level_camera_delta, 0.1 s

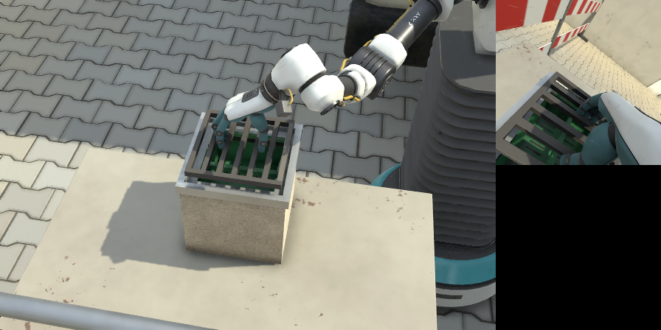R -9 892 925, -2 100 -6, -99 -2 15, 67, tips 16 7 125, 20 89 125, 4 89 126, -12 89 122, -27 86 110. Base. Camera 1145, 0 72 70, 100 0 0

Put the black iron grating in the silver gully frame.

R501505500501499501485t502540492i500477498m500489499r500496500l500501500
